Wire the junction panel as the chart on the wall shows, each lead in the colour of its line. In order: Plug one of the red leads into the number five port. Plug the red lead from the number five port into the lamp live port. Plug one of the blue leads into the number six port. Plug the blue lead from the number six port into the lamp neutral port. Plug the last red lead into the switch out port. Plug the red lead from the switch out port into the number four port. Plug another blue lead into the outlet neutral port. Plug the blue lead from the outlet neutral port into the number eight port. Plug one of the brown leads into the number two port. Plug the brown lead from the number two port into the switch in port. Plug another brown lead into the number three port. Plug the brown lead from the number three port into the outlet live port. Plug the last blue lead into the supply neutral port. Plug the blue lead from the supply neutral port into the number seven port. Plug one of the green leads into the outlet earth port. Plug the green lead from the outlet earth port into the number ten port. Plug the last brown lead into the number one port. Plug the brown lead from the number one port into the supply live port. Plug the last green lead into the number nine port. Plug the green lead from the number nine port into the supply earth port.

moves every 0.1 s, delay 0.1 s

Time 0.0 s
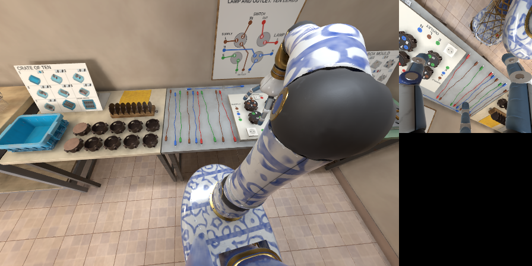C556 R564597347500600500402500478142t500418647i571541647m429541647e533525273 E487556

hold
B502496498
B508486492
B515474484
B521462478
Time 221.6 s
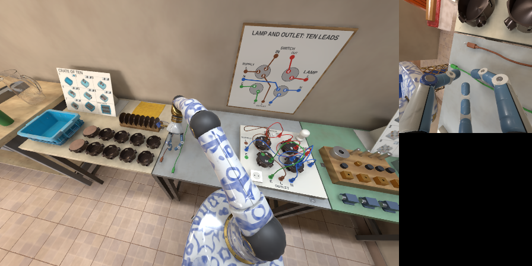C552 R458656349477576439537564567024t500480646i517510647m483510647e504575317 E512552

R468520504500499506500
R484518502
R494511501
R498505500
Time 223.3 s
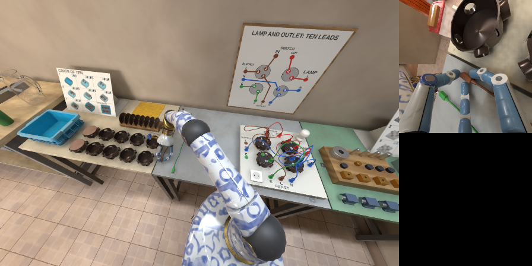C551 R443671340472574439532567567021t500480646i517508646m484508646e497584317 E512552

Rt500502500i499502501m501501501
Rt500508500i494498501m503499501
R500503500t500505500i492497501
Rt500505500i496500500m504499500
Rt500501500m502501500
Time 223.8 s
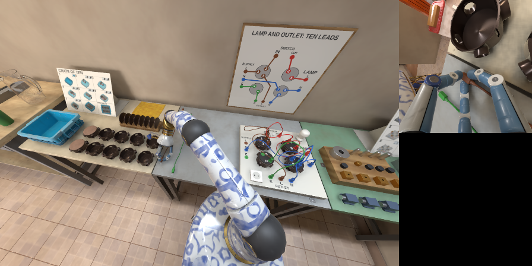C551 R443671340472574439532567567012t500486646i512504647m486505646e497584317 E512552

Rt500505497i493499496m508498496
Rt500512494i484494491m517494491
R500500500t500518489i476489483m525489483
R500499500i476489483m525489483
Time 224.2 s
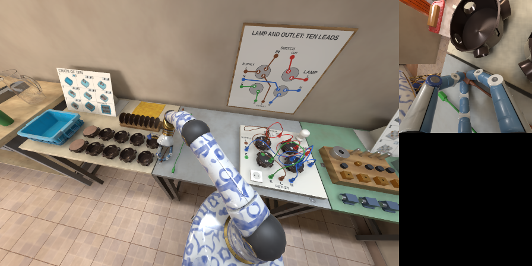C552 R443671340472574439532568567008t500490645i511504645m487504645e497584317 E512552

R500498500t500513492
R500496501t500511494i476490484
R500492501i476490483m525490483
R500486501501501500500t500509495i475490483
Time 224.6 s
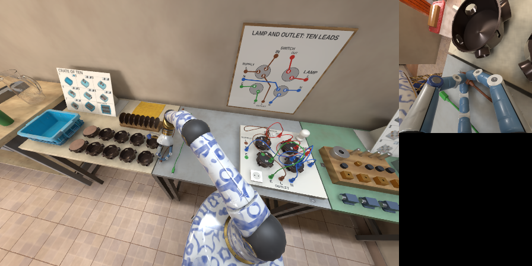C552 R443670340472574439532568567004t500494642i511503645m488503645e497584317 E512552

R501475503504502500500
R502464507508502500500
R503452511515505500500i475491483m526491482
R504445514521507500500
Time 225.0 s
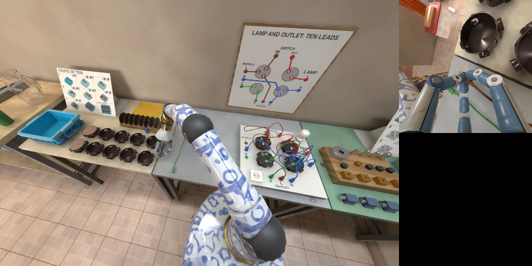C552 R444658342470579447534561571004t500494642i511503645m488503645e498575313 E512552

R505439516526508500500
R505437519527509501500t500508496m527491482
R505437519527510502500
R505437520528510502500i474492483
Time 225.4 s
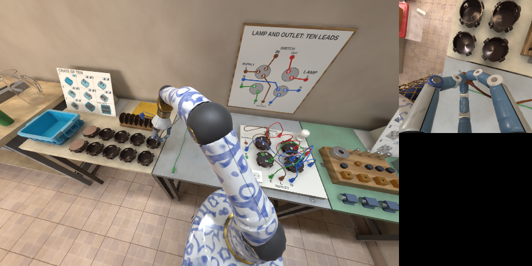C551 R446632351464592484544532584004t500494643i511503645m488504645e505550296 E512552

R505437519528510503500
R506438519528510504500
R509439518528510504500t500507496i474492482m528492481
R515443517526509503500
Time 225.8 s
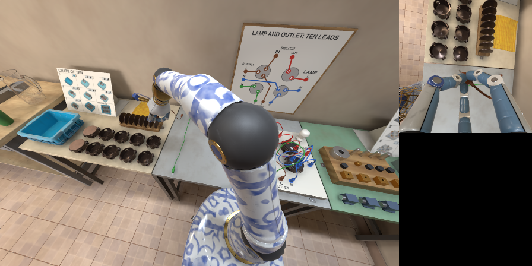C551 R448605360460588527556500583004t500494643i511504645m488504645e515535278 E512552

R531453512516509499500
R547467505505509493500i473492482
R557484499498509489500t500506497
R562496494495509487500i473492481
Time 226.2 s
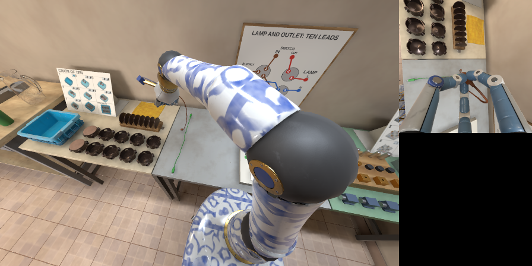C552 R464587365469582548566482573004t500495643i511504645m488504645e525529266 E512552

R564502492494510487500
R564504492494510486500
R564508492495510486500t500505497m529493481
R563512493495510486500m529493480
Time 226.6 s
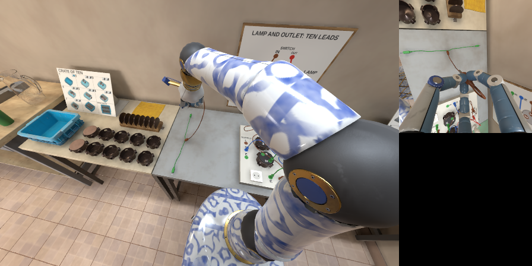C551 R492588361491589545571474565004t500494643i510504645m488504645e534527261 E512552

R563518495496509487500
R561524498497507488500t500505498m529493481
R559529499498506489500t500504498i472492481
R557532500498506489500m529493480
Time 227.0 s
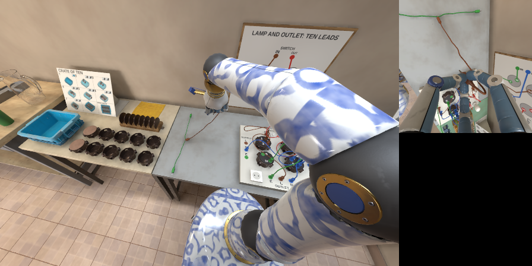C551 R519596360511590541573465558004t500494643i511504645m488504645e540527258 E512552

R556533500498506489500
R557534500498506489500
R557534500499506489500i472493481
R557534500499506489500t500503498e487503516
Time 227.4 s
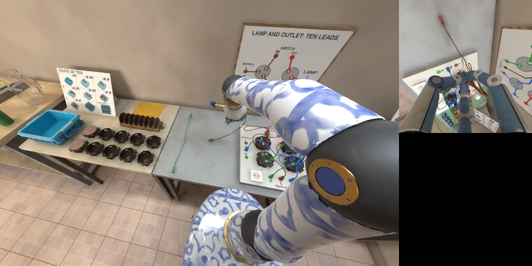C551 R544611360527588538572455553004t500494643i510504645m488504645e540527260 E512552

R557533500499506489500t500503499m529494480e482505520
R556532501500505489500
R556534501500505489500
R553535500500505489500t500503499
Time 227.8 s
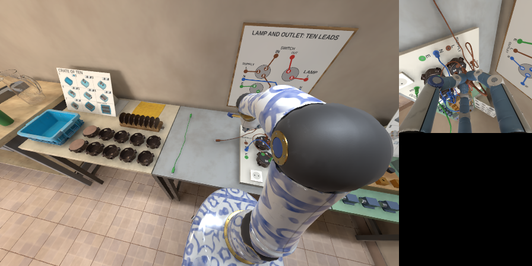C551 R569625360543583534569445547004t500494643i510504645m488504645e534529268 E512552

R544537500501504492500m530494480
R534537500501502495500t500502499
R520530500
R509522500
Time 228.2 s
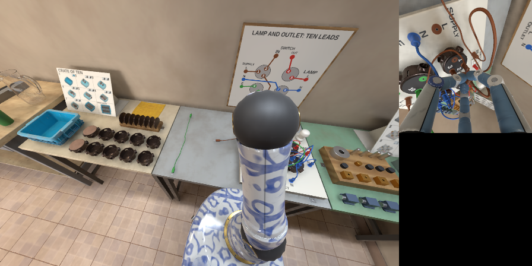C552 R586641360552579532566439544004t500494643i511504645m488504645e525535285 E512552

R503513499t500513492i476488483m525489483
R501506499
hold
Ri476489484
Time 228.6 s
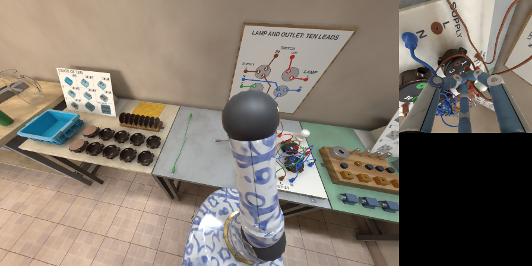C551 R587645360552579533565438544003t500495643i511503645m488504645e522539291 E512552

Rm525489483
hold
hold
hold
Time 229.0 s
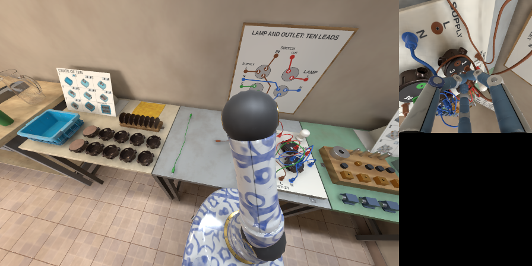C551 R587645360552579532565438544003t500495643i511503645m488504645e522539291 E512552

hold
hold
hold
hold
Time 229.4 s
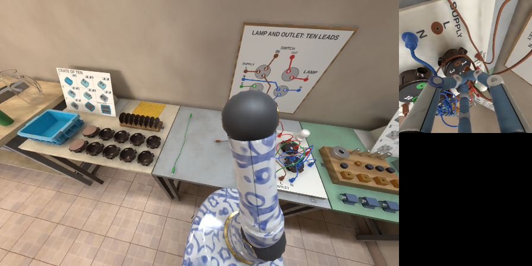C551 R587645360552579532565438544003t500495643i511503645m488504645e522539291 E512552

hold
hold
hold
hold
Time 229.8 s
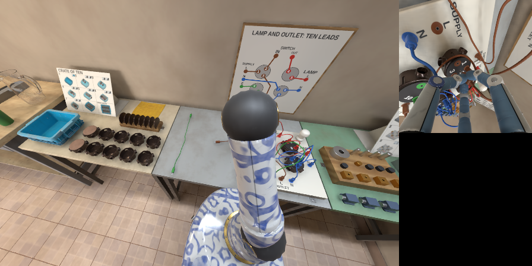C551 R587645360552579532565438544003t500495643i511503645m488504645e522539291 E512552

hold
hold
hold
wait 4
R500503501503497503500
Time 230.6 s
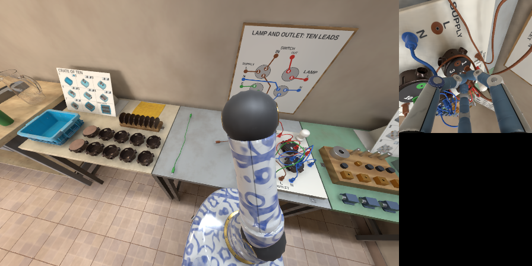C551 R587645360552579532565438544003t500495643i511503645m488503645e522539291 E512552

R500506502506494506500
R501506501
R500504500502498502500
R500504500
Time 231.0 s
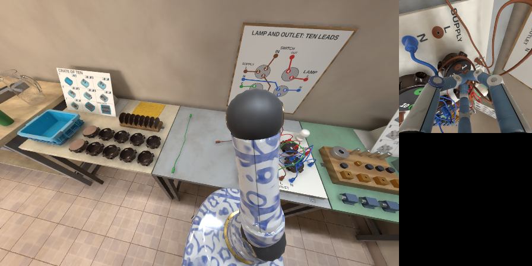C551 R587648361546579539566440544003t500495643i511503645m488503645e523539291 E512552

R501504500500500500500
R500505500
R500506500
R500508500
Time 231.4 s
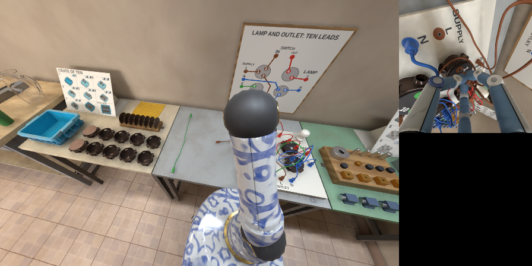C552 R587650361546579540566440544003t500495643i511503645m488503645e523540292 E512552

R501510500
R501511501
R502510501
R502510501
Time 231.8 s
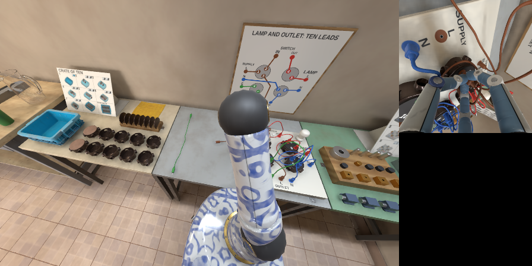C551 R587653361546579540566439544002t500497641i511504645m488505645e521542296 E512552

R502510502
hold
hold
hold
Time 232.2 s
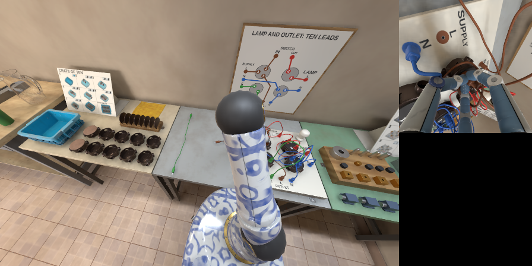C551 R587654361546579540566439544002t500498641i511503645m488506645e520544297 E512552

R502504502t500508495
Rt500503498i483493489m518491489
R502503502t500492503i496500497m506498497
R502502502t500484505i505506501m496504501
Rt500483505i507507502m495505501
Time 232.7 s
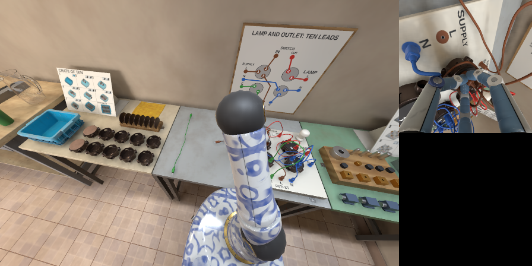C551 R587654361546579540566439544004t500496641i511503645m488505645e520543297 E512552

R501500501t500485504i507508502m495506501
R499498499t500487504i505505502m495505501
R496495497t500487504m496504501
R491488494t500487504m498501501
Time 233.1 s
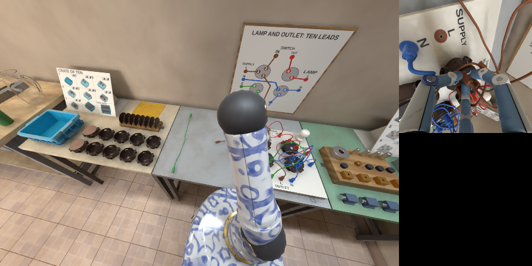C551 R587653361546579540566440544021t500484644i517511646m483510646e521543296 E512552

R487480492t500494503i500499500m501499500
R486471492t500508498i493495497m508495497
R486465493499500502500t500517494i485491492m515490492
R484463494497502508500t500520491i480488488m519489489
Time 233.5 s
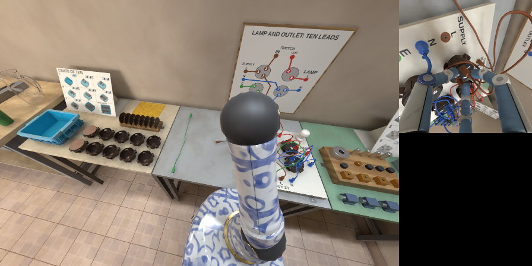C552 R582645358546579540566439544026t500476648i517510646m483510646e521537286 E512552

R481466497495504516500t500497501i505503502m495503502
R476483504493506523500
R472504511492507528500i511507506m490507506
R470517516490507531500
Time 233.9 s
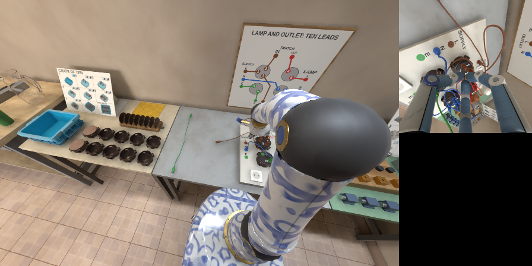C551 R573633357530590533579457544013t500484645i512507644m488507644e537529273 E512552

R469521518488508533500
R468524518487509535500
R468527518485509535500
R470529517484508534500
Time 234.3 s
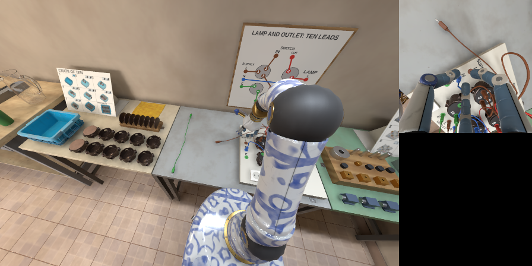C551 R559642363489598515593505535024t500480646i517510647m483510647e541536290 E512552

R471532516483508534500
R475533514484508530500
R479533511486507525500
R486528507491504517500
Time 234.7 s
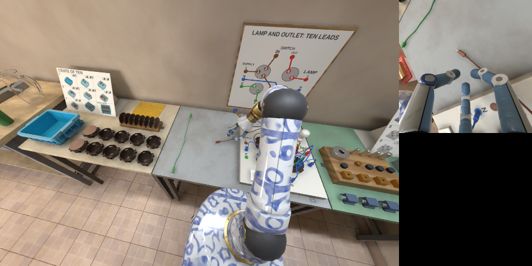C552 R546654369446584496583554517024t500480646i517510647m483510647e551553312 E512552

R493521503496502508500
R497514500
R499507500
hold
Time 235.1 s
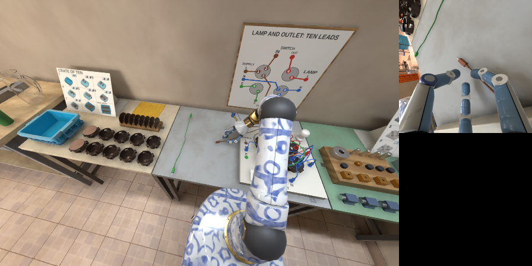C552 R541663371434574491574567509024t500480646i517510647m483510647e556564320 E512552

hold
R497501500500499500500
R484505500500497500500
R471508500500494500500e484504506
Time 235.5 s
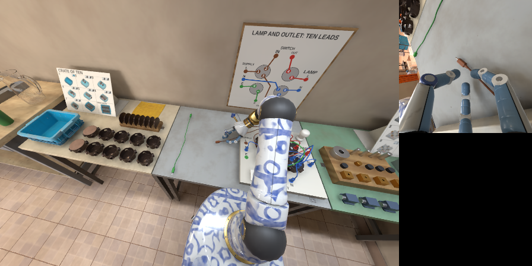C551 R541664371434574491574567509024t500480646i517510647m483510647e556565320 E512552

R473512499e485505506
R483514499
R492512499
R497508499
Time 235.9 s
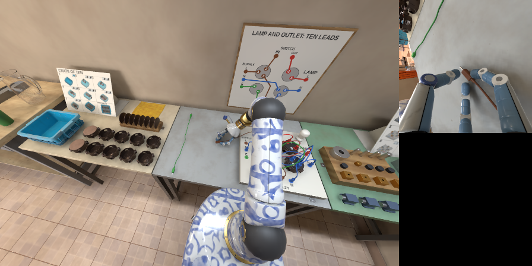C552 R531669371434574487573567513024t500480646i517510647m483510647e551567322 E512552

R499504499
hold
Ri500503501
Rm498503501
Rt500503500i498502501m501501501
R499503500t500508500i496500501m503500501
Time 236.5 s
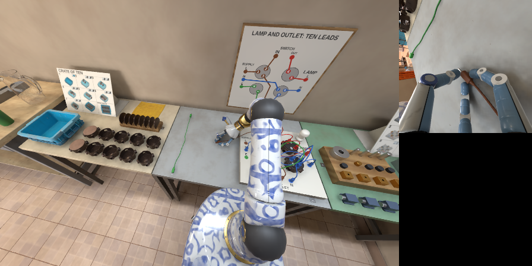C551 R530671371434574488573567513022t500480646i517507646m484508646e551568323 E512552

Rt500505500
Rt500505500i496500501m504500501
R499502499i500502501m500502501
Rt500506497i492498496m508498496
Rt500514492i481492489m518492489
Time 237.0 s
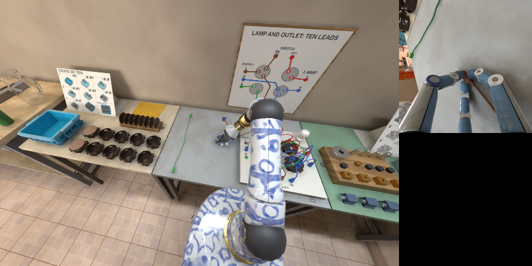C551 R530671371434574488573567513012t500487647i513505646m487505646e551568323 E512552

R499501500t500522485i471486478m528486478
R500499500t500522485i471486477m529486477
R500498500t500519488
R501496499t500517490i471488478m529488478
